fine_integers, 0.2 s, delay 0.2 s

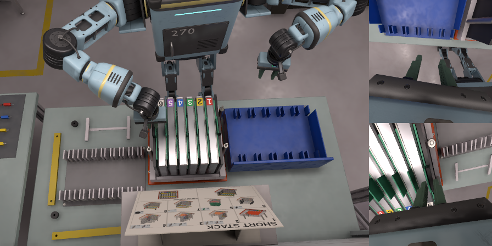R 424 -222 1062, 0 0 -100, -11 -99 0, 14. L 299 253 1100, 0 0 -100, -27 -96 0, 39. Base. Camera 845 -177 2119, -36 7 -93, 16 99 1
42406,-22218,106204,-31356,1740,7,1444,29936,25257,109993,-31076,4294,-29,3865,0,0,0

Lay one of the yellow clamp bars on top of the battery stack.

42380,-26998,104885,-31355,1596,7,5044,29947,25228,109991,-31073,4291,-26,3865,2,13,1
